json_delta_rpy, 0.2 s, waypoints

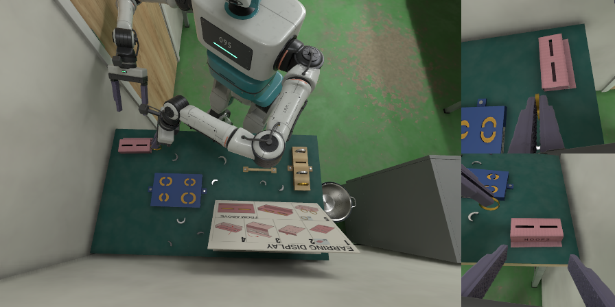R 470 -230 116, 60 34 -72, 49 -87 0, 96. L 519 -61 101, 45 -30 -84, -72 -68 -14, 6. Base. Camera 560 337 892, -24 -17 -96, -62 78 2

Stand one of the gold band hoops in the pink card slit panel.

{"right": {"position": {"x": 0.2, "y": -0.2, "z": 0.2}, "rotation": {"roll": 0.1, "pitch": 0.0, "yaw": 0.0}}, "left": {"position": {"x": 21.3, "y": -47.7, "z": -7.6}, "rotation": {"roll": -7.4, "pitch": -0.1, "yaw": -3.0}, "grip": 0.00}}
